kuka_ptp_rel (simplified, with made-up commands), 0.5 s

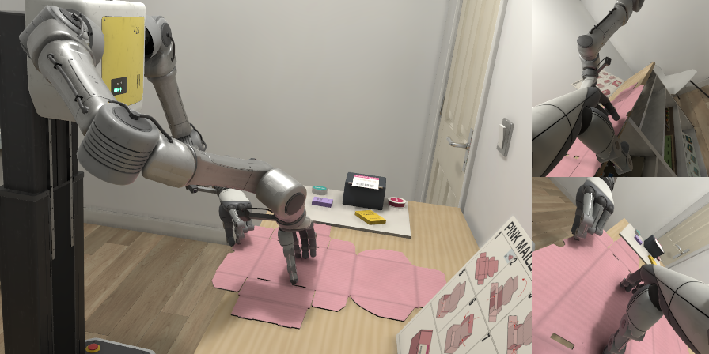R joints 53 53 -74 102 82 -35 -40, 612 -141 14, 20 3 -98, 2 100 4, 104, tips 9 -11 133, 25 112 135, 7 111 135, -11 113 131. L joints 9 26 -59 115 3 -31 19, 448 -60 1, 28 -40 -87, -49 72 -49, 27, tips 15 -20 122, 17 -81 124, 7 -47 80, -11 -44 71. Torso joints 811. Base. Camera 753 -1254 559, -19 94 -30, 97 23 9

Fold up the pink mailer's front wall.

R: PTP_REL {A1 0.01, A2 -0.03, A3 0.00, A4 -0.08, A5 0.08, A6 -0.01, A7 -0.08}
R: SET_thumb({thumb_x 0.2, thumb_y 1.2, thumb_z 0.6})
R: SET_middle({middle_x -0.8, middle_y 2.2, middle_z 0.1})
L: PTP_REL {A1 1.11, A2 -0.19, A3 0.15, A4 -1.08, A5 0.85, A6 0.34, A7 0.08}
L: GRIP(27.9)
